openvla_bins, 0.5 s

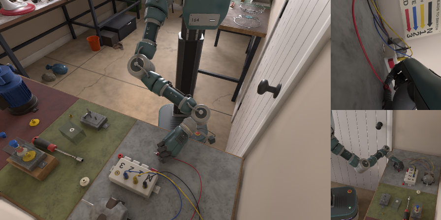R -19 179 721, -67 51 54, -31 47 -83, 0, tips 12 36 105, 18 57 109, 7 45 62, -10 43 56, -22 42 51. Base. Camera 655, 2 -67 -74

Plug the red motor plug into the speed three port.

128 118 115 116 150 114 0 128 126 129 128 128 128 128 128 128 128 128 128 128 128 128 128 128 128
